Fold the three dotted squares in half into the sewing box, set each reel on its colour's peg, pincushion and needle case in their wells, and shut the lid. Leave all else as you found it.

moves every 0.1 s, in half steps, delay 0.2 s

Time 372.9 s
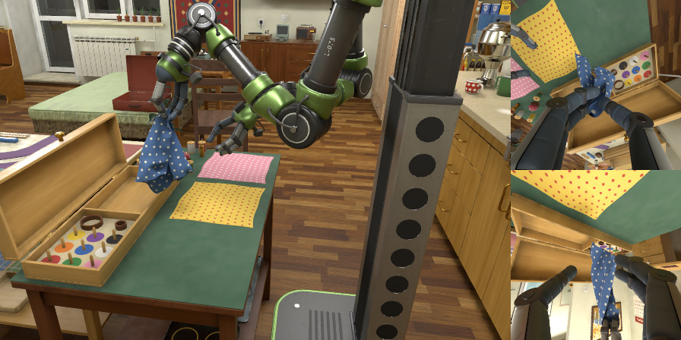C524 R473596510427559464549508413054t500464645i512535647m488535646e583563576 L445566486480598502440489421000t500507644i512497646m488496646e527562462

R498498500485504510500 L492496529504490500500
R500500500487502508500 L493498523502490500500
R500500500 L496498515
Lt500472482
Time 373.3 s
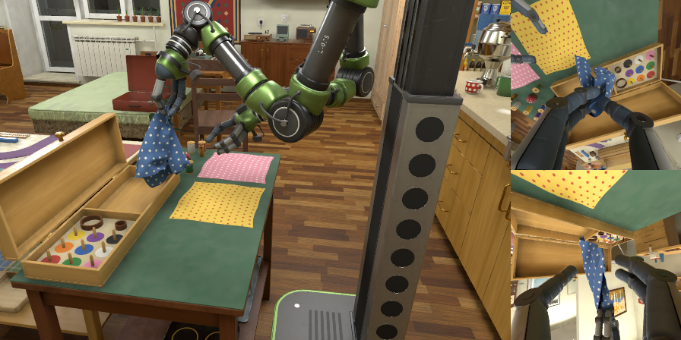C524 R472595510423550461547502412055t500464645i512535647m488536646e584562577 L443566491480598503445491417000t500507644i512497646m488496646e524561465

hold
hold
hold
hold
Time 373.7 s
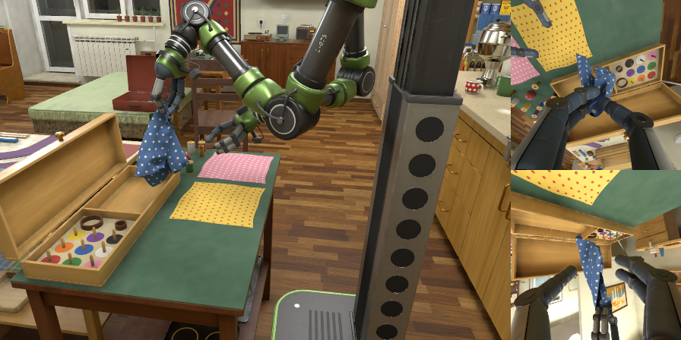C524 R472595511422547459546500411055t500464645i512536647m488536646e585562578 L443566494480598502447491415000t500507644i512497646m488496646e523560467

hold
hold
hold
hold
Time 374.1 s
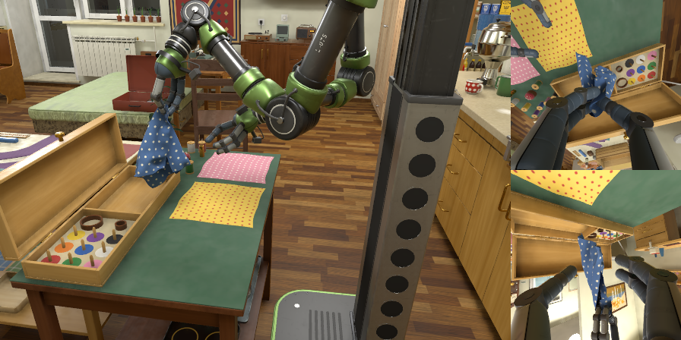C524 R472595511422547459546500411055t500464645i512536647m488536646e585562578 L443566493480598503447491415000t500507644i512497646m488496646e523560467

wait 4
R500498498t500501500i500499500m500499500
R494498497500498500500t500503500i500498500m500498500
R485500494500494500500t500508499i500494499m500494500
R475500491500490500500t500502500i500498500m500499500
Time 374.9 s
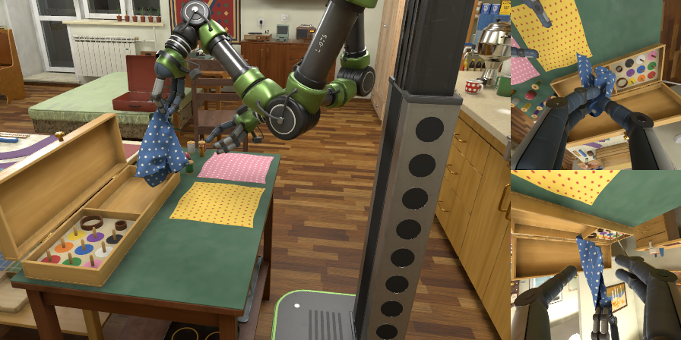C524 R471595510422547459546500411055t500464645i512535647m488536646e585562577 L443566493480598503447491415000t500507644i512497646m488496646e523560466

R468502488500486500500t500511498i500490499m500491499
R462502487500484500500t500502500i500497500m500497500
R460502485500482500500t500504500i500495500m500495500
R458502483500482502500t500502501i500496500m500496500
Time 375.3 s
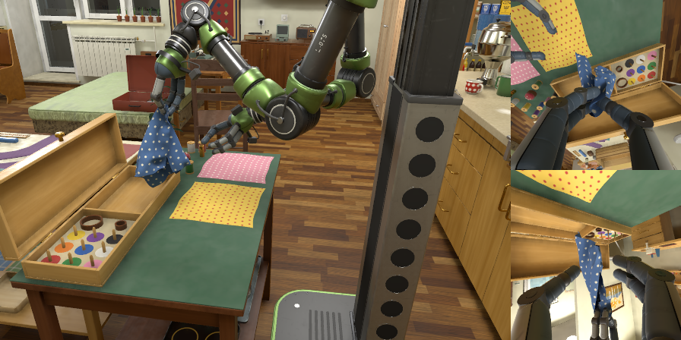C524 R467596509425547454552500414041t500472645i512529646m488530646e584563573 L443566493480598502447491415000t500507644i512497646m488496646e523560467

R458502483500484502500t500504500m500496500
R462502483500488502500t500503500i500496500m500496500
R466502482500492500500t500507498i500495499m500495499
R471504481t500501500i500499500m500498500
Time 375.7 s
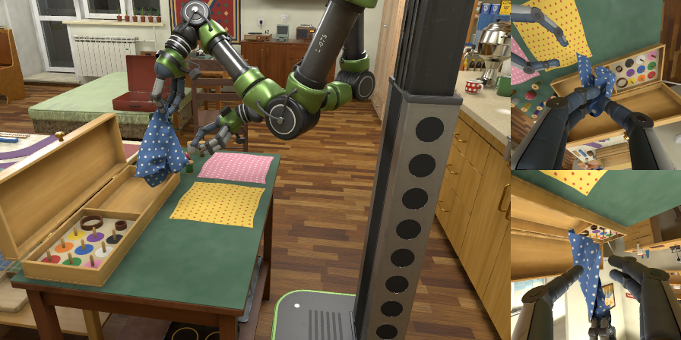C524 R460596506429547447560500420033t500475645i512525646m488526646e581564568 L443566493480598503447491415000t500507644i512497646m488496646e523560467

R473506481t500507498i500495499m500495499
R476510483t500497502i500501501m500500501
R477512481t500497501
R479514480
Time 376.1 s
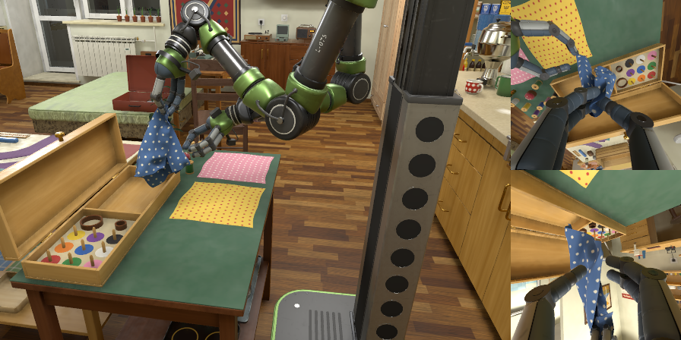C524 R454597503431547445562500422024t500480644i512521646m488521646e576566565 L443566493480598503447491415000t500507644i512497646m488496646e523560467

R481514480
R482516482
R484516484
R486512488
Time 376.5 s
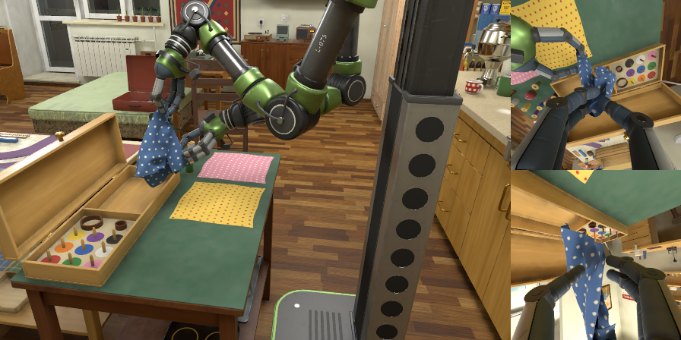C524 R450600500431547445562500422030t500476645i512523647m488523647e572566562 L443566493480598503447491415000t500507644i512497646m488496646e523560466

R491510491
R495504495
hold
hold
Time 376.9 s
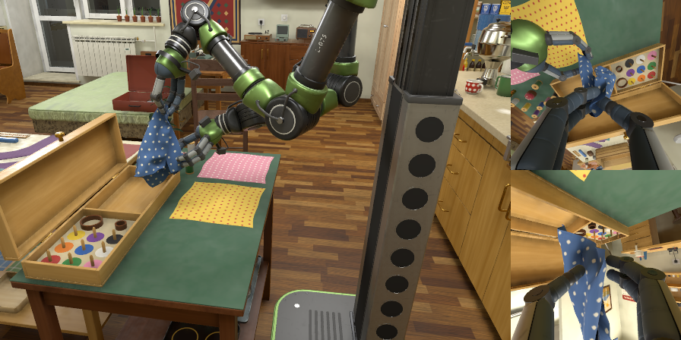C524 R448602498431547445562500422030t500476645i512523647m488523647e570566561 L443566493480598503447491415000t500507644i512497646m488496646e523560466

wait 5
Rt500505500i500495500m500495500
hold
Ri500495500m500495500
Rt500505500i500495500m500495500
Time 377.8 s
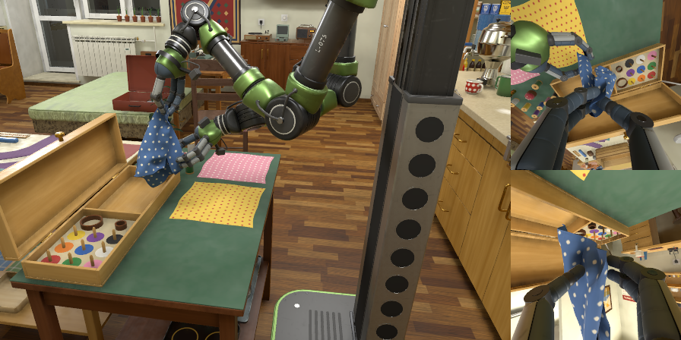C524 R448602498431547445562500422026t500478645i512521647m488521647e570566561 L443566493480598503447491415000t500507644i512497646m488496646e523560466

Ri500495500m500495500
Rt500505500i500495500m500495500
Rt500505500i500494500m500494500
Rt500505500i500494500m500494500
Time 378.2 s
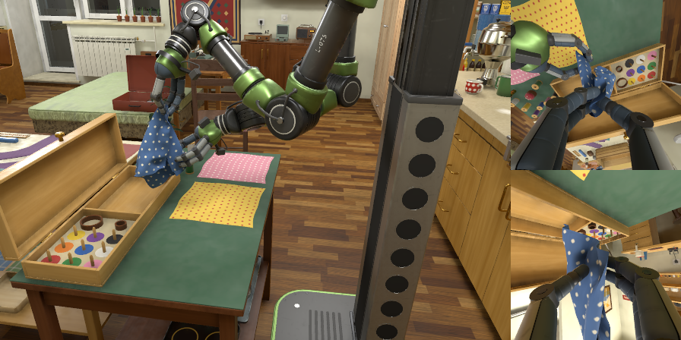C524 R448602498431547445562500422015t500483645i512515647m488515647e570566561 L443566493480598503447491415000t500507644i512497646m488496646e523560466

Rt500505500i500494500m500494500
Rt500505500i500494500m500494500
Rt500505500i500494500m500494500
Rt500505500i500494499m500494499
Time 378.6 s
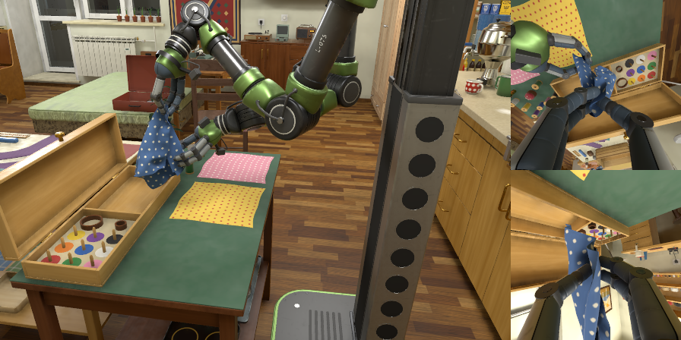C524 R448602498431547445562500422004t500488645i512509647m488509647e570566561 L443566493480598503447491415000t500507644i512497646m488496646e523560466

Rt500505500i500493499m500493499
Rt500504498i500495498m500495498
Rt500517491i500485493m500486493
Rt500528483i500477487m500477487
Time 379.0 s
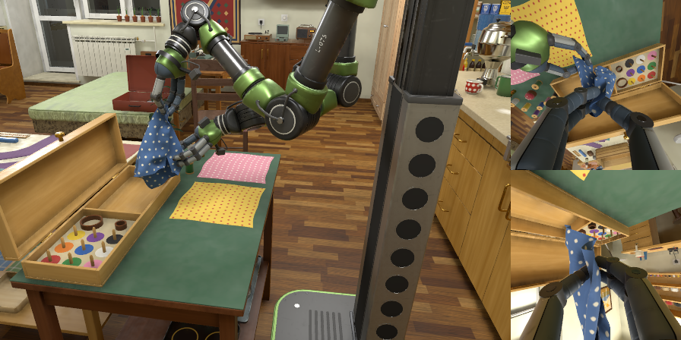C524 R448602498431547445562500422000t500491647i512506648m488505648e570566561 L443566493480598503447491415000t500507644i512497646m488496646e523560466

Rt500532479i500473484m500473484
hold
L502498498
hold
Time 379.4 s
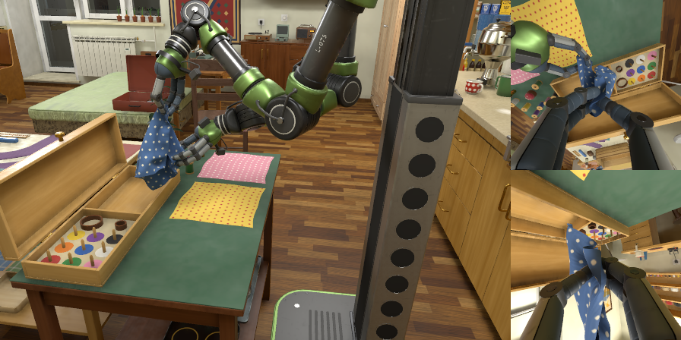C524 R448602498431547445562500422000t500493645i512504647m488503647e570566561 L443566493480598503447491415000t500507644i512497646m488496646e523560466

hold
hold
hold
hold
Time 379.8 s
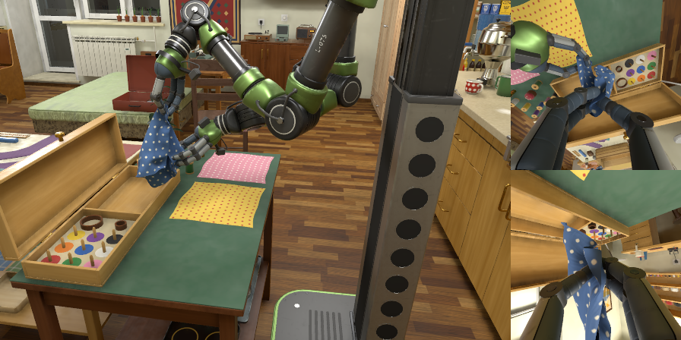C524 R448602498431547445562500422000t500493645i512504647m488503647e570566561 L443566493480598503447491415000t500507644i512497646m488496646e523560466

hold
hold
hold
hold
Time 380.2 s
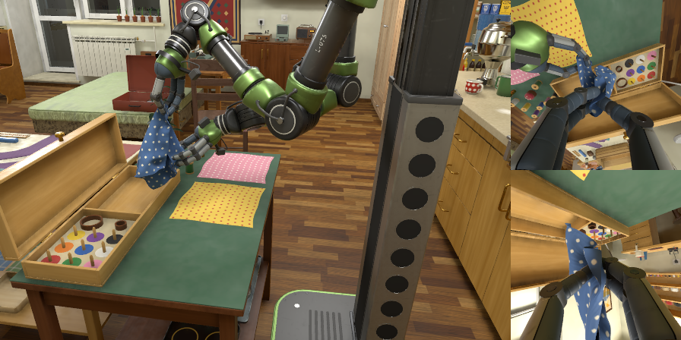C524 R448602498431547445562500422000t500493645i512504647m488503647e570566561 L443566493480598503447491415000t500507644i512497646m488496646e523560466

R503496506506500499500 L502502500498506500500
R504494514512498497500 L500504500498512500500
R505492522517498494500 L500508498496520499500
R505490528521498491500 L498510496496526499500
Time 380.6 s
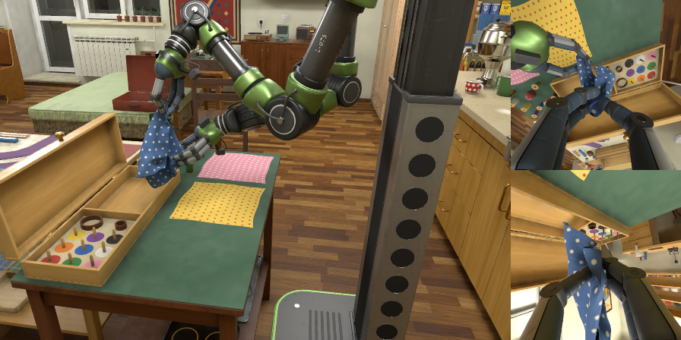C524 R448602498431547446562500422000t500493645i512504647m488503647e570566561 L442566493480598502447491416000t500507644i512497646m488496646e523561466

R504488532525496489500 L498512496494530499500
R504488536529494488500 L498512498494534499500
R505486540531492486500 L496512499492536499500
R505484540532490486500 L496514499492538499500
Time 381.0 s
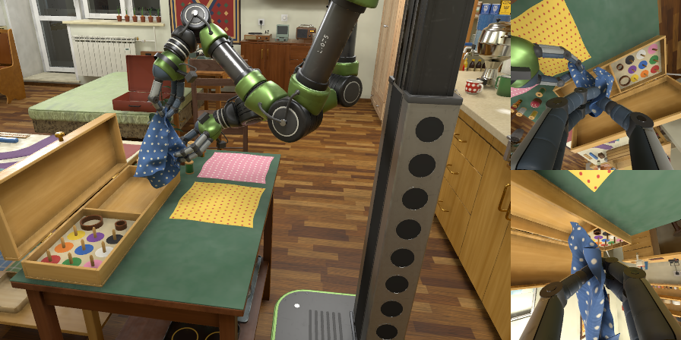C524 R448601503435558451564507423000t500493645i512504647m488503647e570566561 L442568493481598502434489426000t500507644i512497646m488496646e525562464

R505484542534488484500 L496516499494538499500
R503484542534488484500 L496516499494538499500
R503484542532486484500 L496516497494536499500
R503484540530486484500 L496518499494534499500
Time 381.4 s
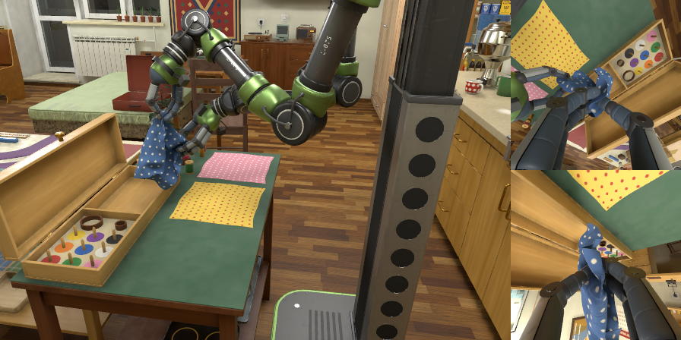C524 R449599509442570459568515428000t500493645i512504647m488503647e570566560 L441570493483598502421487440000t500507644i512498646m488496646e527562463

R503480540528484484500 L496518499496532499500
R501478540529484486500 L496520500496530499500
R497472541530482484500 L496522500496530499500
R493470543530480484500 L496526500496532499500
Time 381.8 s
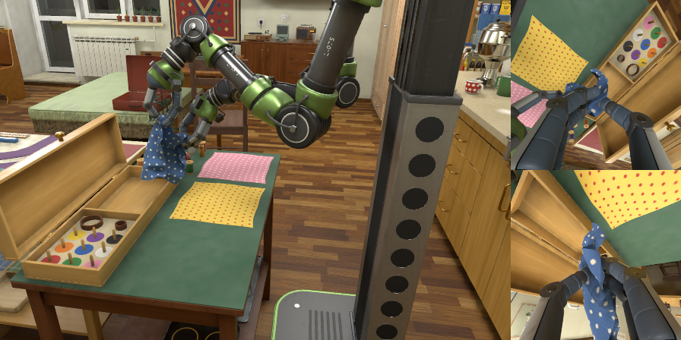C524 R449596517453583469577520439000t500493645i512504647m488503647e567567558 L440574493485599502409487460000t500507644i512498646m488496646e529563460

R489466544530478482500 L496526500496532499500
R488464546530478482500 L496528500496532499500
R486462546530476480500 L494528501496532499500
R486462546530476480500 L494530501496530499500
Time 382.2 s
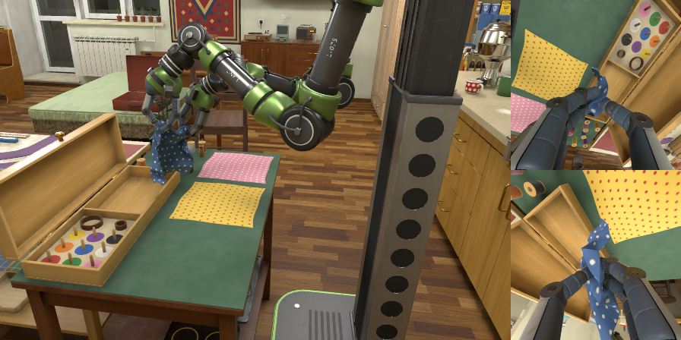C524 R448592524463590478584522450000t500493645i512504647m488503647e563567557 L439578493486599502404487476000t500507644i512498646m488496646e531564459

R483462544526476481500 L496528500496528499500
R485464542524476481500 L496526500498526498500
R487466538522478483500 L496524500498524498500
R488470534520480483500 L496522500498522498500
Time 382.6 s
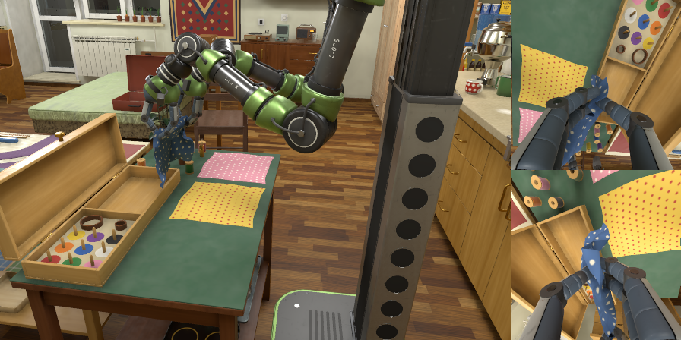C524 R446587532476597490592519466000t500493645i512503646m488503647e554566554 L438583493488599501401488493000t500507644i512498646m488496646e532564457

R489474528516484486500 L498518500498518498500
R493478523511486489500 L500514500498516500500
R496486517507492493500
hold
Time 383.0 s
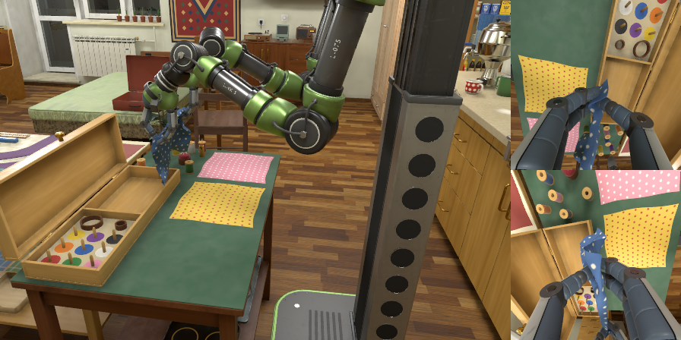C524 R443581538487599500597512481000t500493645i512503646m488503647e543564552 L437587493489599502401489508000t500507644i512498646m488496646e533565456

hold
hold
L501502494
hold
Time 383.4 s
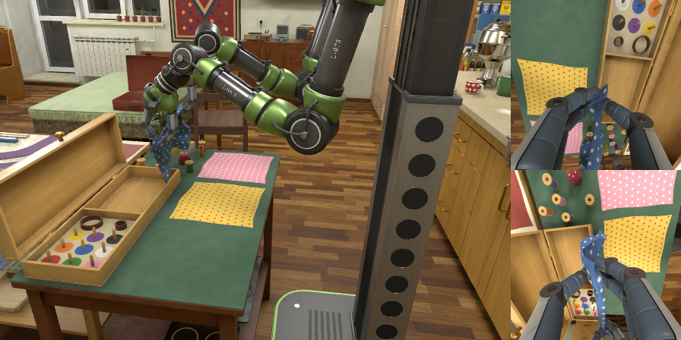C524 R443580540490599501598510484000t500493645i512503646m488503647e542564552 L437588494489599502401489512000t500507644i512498646m488496646e533565456

hold
hold
hold
hold
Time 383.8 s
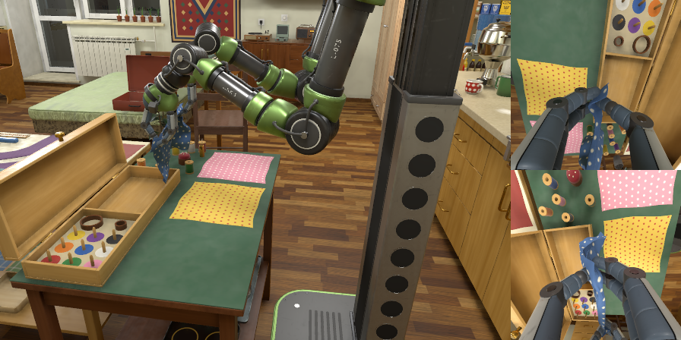C524 R443580540490599501598510484000t500493645i512503646m488503647e542564552 L436588494489599502401489512000t500507644i512498646m488496646e533565456

hold
hold
hold
R502506504
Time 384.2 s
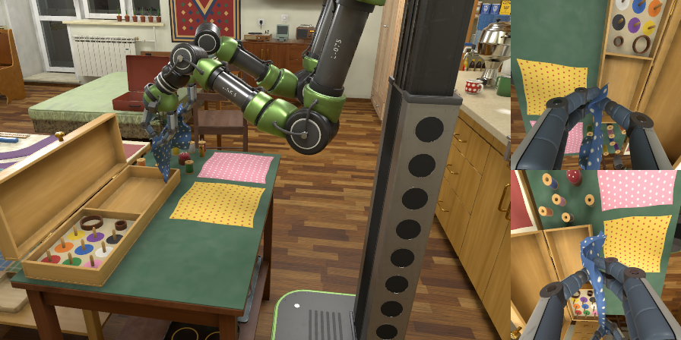C524 R443580540490599501598510484000t500493645i512503646m488503647e542564552 L436588494489599502401489512000t500507644i512498646m488496646e533565456

R500516502 L501502496
R500528502 L500502496
R500536500 L498504498
R500540500 L498502500
R500540498 L498502502
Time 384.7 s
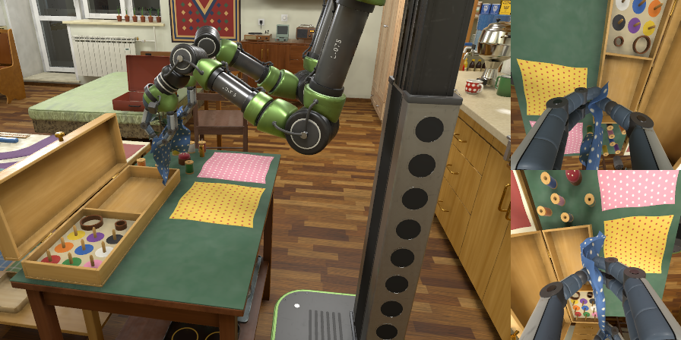C524 R443584539490599502598510484000t500493645i512503646m488503647e543564553 L436588494489599502401489512000t500507644i512498646m488496646e533565456

R500534498
R500528498 L500500502
R500518498
hold
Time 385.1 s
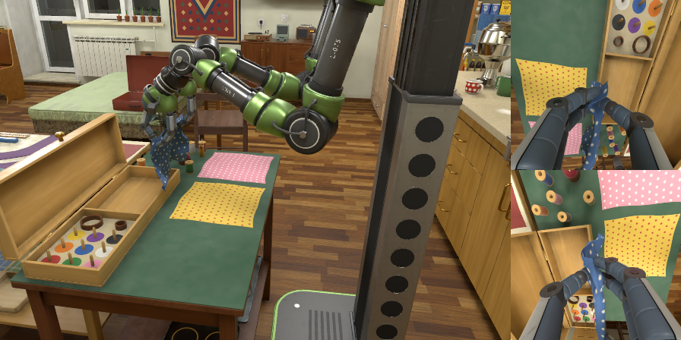C524 R442590539490599502598510484000t500493645i512503646m488503647e545565553 L436589494489599501401489511000t500507644i512498646m488496646e533565456

R502502500
hold
hold
hold
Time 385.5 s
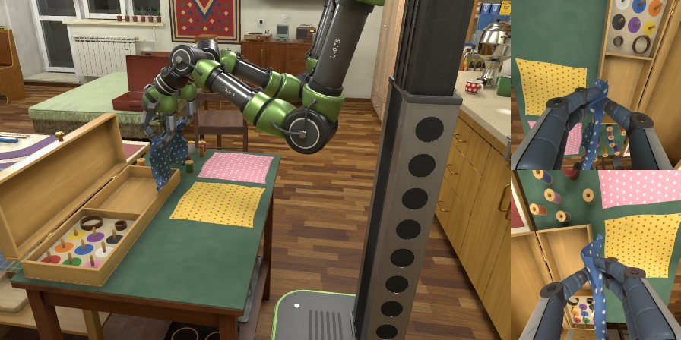C524 R442591539490599502598510484000t500493645i512503646m488503647e545565553 L436589495489599501401489511000t500507644i512498646m488496646e533565456

hold
hold
hold
L502498500500500498500
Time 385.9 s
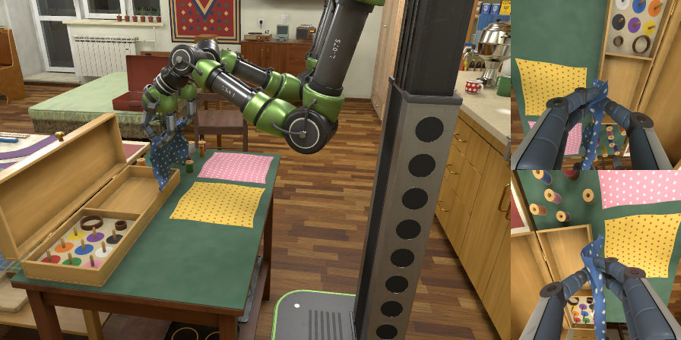C524 R442591539490599502598511484000t500493645i512503646m488503647e545565553 L436589495489599501401489511000t500507644i512498646m488496646e533565456

hold
hold
hold
hold
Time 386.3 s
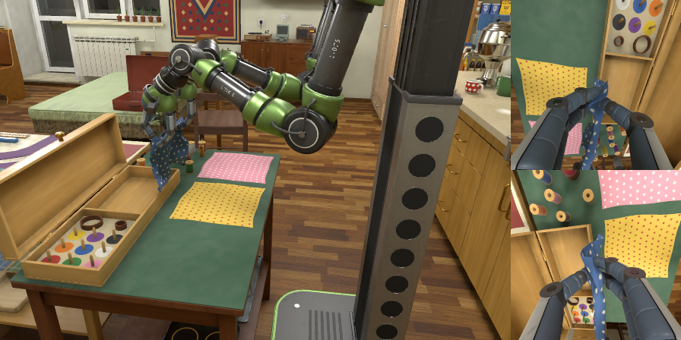C524 R442591539490599502598511484000t500493645i512503646m488503647e545565553 L436589495490599501401490511000t500507644i512498646m488496646e532564457

R501508496 L501508496
R501518492 L501518492
R500530488 L499530488
R498536486 L498536484
R498542486 L498542484
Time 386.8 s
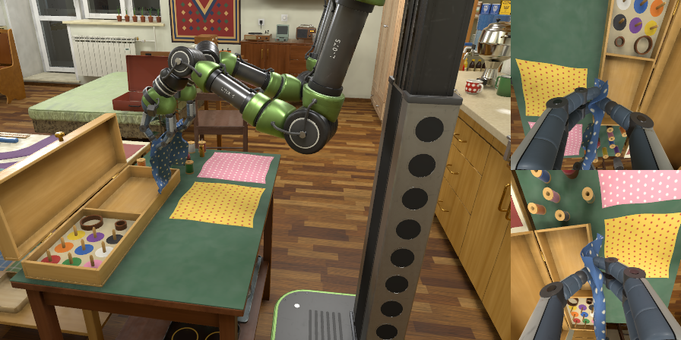C524 R442593538490599502598510484000t500493645i512503646m488503647e546565553 L436591494490599501401490511000t500507644i512498646m488496646e532565456

R498544486 L498544484
R499544488 L499546488
R497544490 L497544490
R493542495 L493542495500500502500
